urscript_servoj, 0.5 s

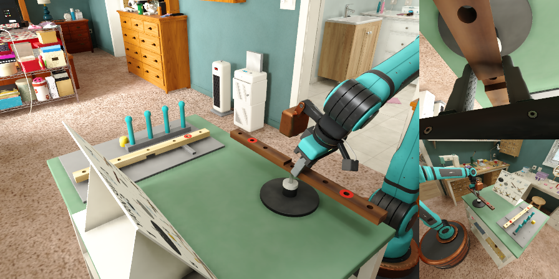R joints 10 -14 114 -25 81 96, 484 -169 111, -8 -41 -91, 98 -21 0, 32. Camera 1105 103 555, -63 -60 -48, -68 73 -3
servoj([0.1728, -0.2473, 1.9965, -0.4394, 1.4174, 1.6800])
rq_move(182)

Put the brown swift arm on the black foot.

servoj([0.1728, -0.2444, 2.0197, -0.4403, 1.3939, 1.6905])
rq_move(255)
